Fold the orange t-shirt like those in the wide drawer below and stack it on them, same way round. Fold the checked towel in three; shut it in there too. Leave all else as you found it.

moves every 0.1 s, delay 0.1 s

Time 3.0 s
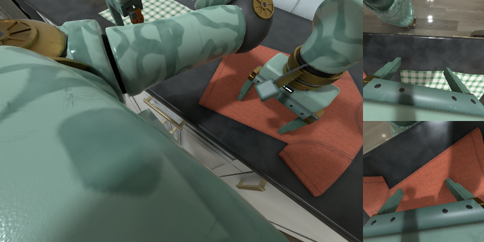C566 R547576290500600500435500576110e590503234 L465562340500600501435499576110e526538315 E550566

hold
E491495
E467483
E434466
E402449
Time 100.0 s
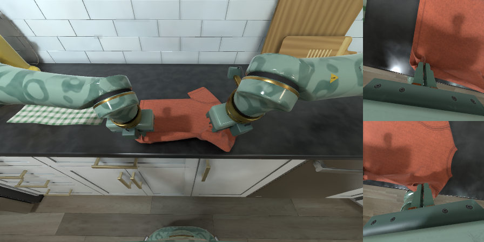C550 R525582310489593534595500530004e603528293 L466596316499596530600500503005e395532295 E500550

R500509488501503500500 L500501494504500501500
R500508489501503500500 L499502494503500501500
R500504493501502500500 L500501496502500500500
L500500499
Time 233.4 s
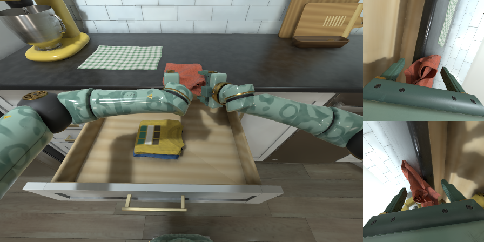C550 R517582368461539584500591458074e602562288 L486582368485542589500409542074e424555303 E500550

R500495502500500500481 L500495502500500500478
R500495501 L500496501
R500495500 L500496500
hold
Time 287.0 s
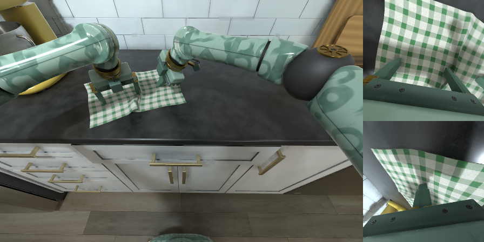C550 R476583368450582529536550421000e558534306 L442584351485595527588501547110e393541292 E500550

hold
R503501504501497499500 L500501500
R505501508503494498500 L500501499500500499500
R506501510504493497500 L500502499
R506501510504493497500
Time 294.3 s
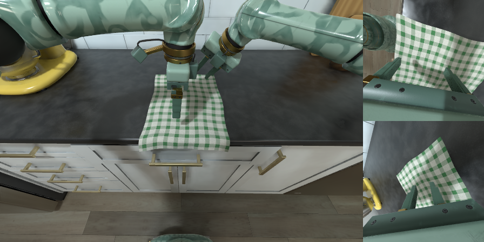C550 R518567364458584535579553470041e595527296 L493568327492600501500499600110e429514302 E500550

R504497487499514504507 L490498504508500499500
R503498486500514504500 L491498504510501498500
R503498486500515504507 L492498504510501498496
R503498486500515503500 L492498504510501498500
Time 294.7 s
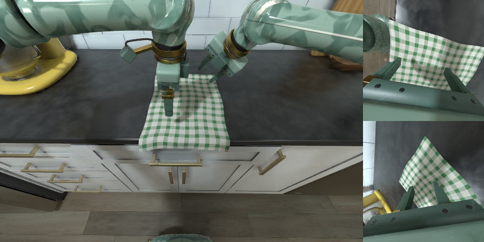C550 R520566358462581544567557452055e600524293 L489567329495599514501486599109e422514301 E500550

R502498486500515503508 L492498504510501497497
R502498486500514504500 L491498504510501497500
R503498486500514504507 L491498503510501498500
R504498487500515504500 L492498504510501498500
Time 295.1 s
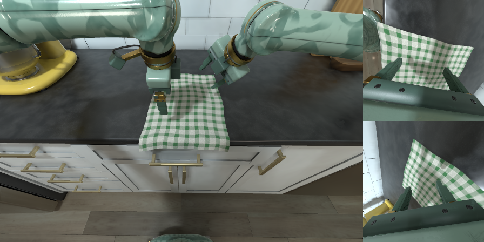C550 R521565351469579553549561438070e603521290 L485566331499595532502468595106e415515299 E500550

R503498486500515504507e501489496 L492498504510500497497
R503498486500515504500 L491498504510500498500
R503498486499515503508 L491497503510501498500
R504499485499514503500 L492497503509501498500
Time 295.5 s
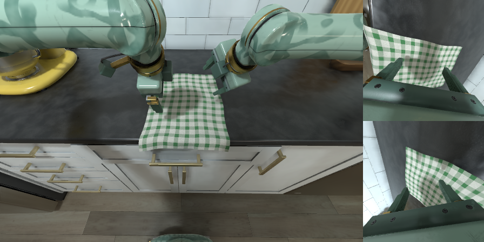C550 R523564346476578558532563429085e603516288 L481565333503590544501456590103e408517297 E500550

R503498485500514504507 L491498504510501498500
R504498486500515504500 L491498504510501497500
R504498486500515503507 L491497504510501497497
R503499485500515503500 L491497503510501498500
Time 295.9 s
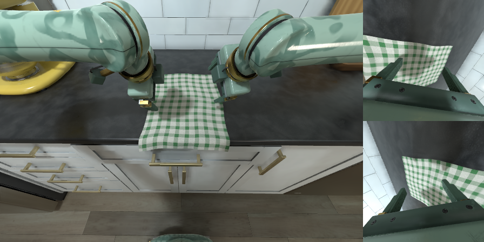C550 R524564340486576563512564424099e602512288 L477564335507582557501443582100e402520295 E500550

R503499486500514504500 L493497503509501498500
R502499492500508502500 L496498502505500499500
hold
hold
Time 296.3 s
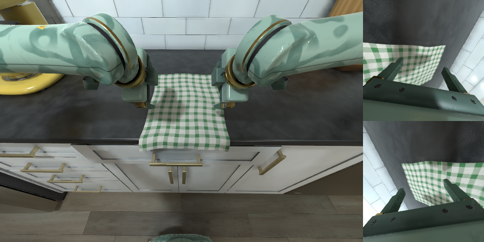C550 R525564336491576564500565424099e600509288 L475564336509576564500436577100e399522294 E500550

hold
hold
R500499499
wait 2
B496500500
B484499500
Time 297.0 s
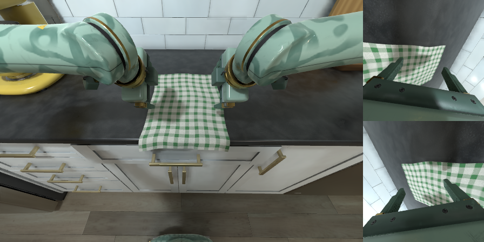C550 R525564336491576564500564424099e600509287 L475564336509577564500436577100e399522293 E500550

B469498500
B456497500
L500497496501500500500 B449497500
B449497500
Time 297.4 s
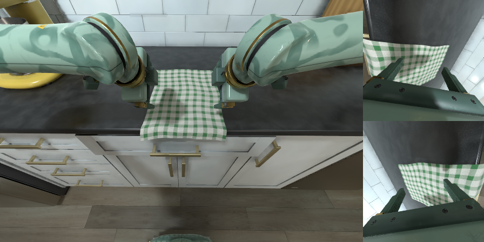C550 R525563336491576564500565424099e600509288 L475564336509576564500436577100e399522294 E500550

B455498499
B467498499
B483499500
hold
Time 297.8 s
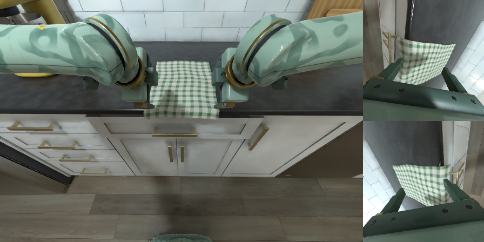C550 R525563336491576565500565424099e600509288 L475563336509576564500435576100e399522294 E500550

hold
hold
hold
hold
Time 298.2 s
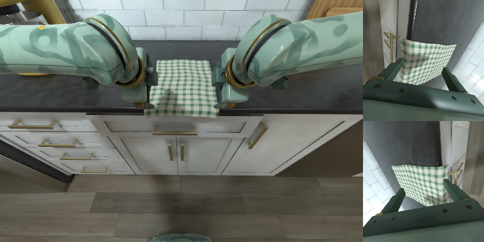C550 R525563336491576564500565424099e600509288 L475564336509576564500436577100e399522294 E500550

hold
R500501500501500500497 L500501500501500500497
R499506497506500500500 L499506497506500500500
R498511495511500500496 L497511495511500500500
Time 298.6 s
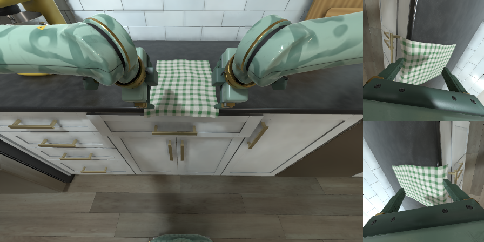C550 R525565336491574567500567426096e600510288 L475565336509574567500433574097e398523294 E500550

R497514494512500500500 L497514495512500500497
R497514495513500500500 L497514495513500500494
R497514494513500500500 L498514494513500500500
R497513494513500500495 L498513494513500500500
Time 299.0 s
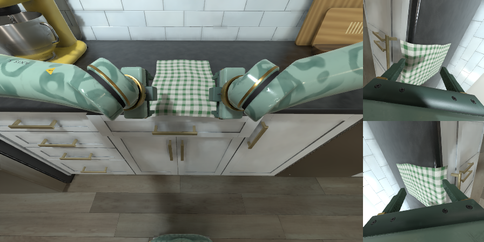C550 R524571334492559580500580441093e597515292 L474571334509559580500420560091e397530294 E500550

R497513494513500500500 L498514494513500500500
R498513494513500500496 L497514494513500500494
R499513494513500500500 L498512494513500500500
R500512494512500500496 L500511494513500500496
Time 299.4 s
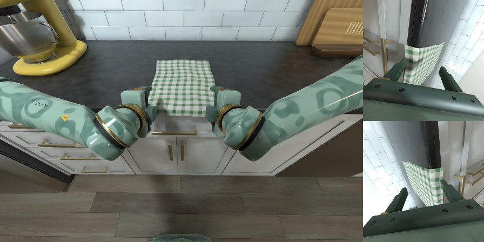C550 R523576331492544589500590456084e592524297 L473576332509544589500410544085e398540295 E500550

R500511494512500500500e489526508 L500511495513500500500
R500510494513500500497e489528507 L500511495513499500497e507522502
R500510494513500500500 L500511494512499500500
R500511495513500500495e497539501 L500510494512500500495
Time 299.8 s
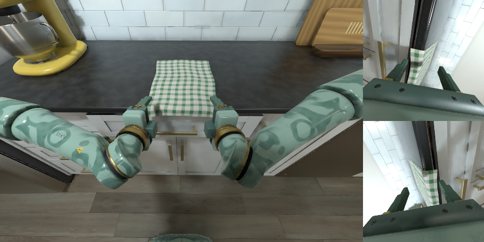C550 R523581329491526596500597474077e588537300 L473582329509526596500403526078e402551296 E500550

R500508498513500500500e501539497 L500508498513500501500
R500506502513500500500e502532496 L500506503513500501500
R501503507508500500500e502515497 L500503507508500500500
R500501510e502500499 L500501510
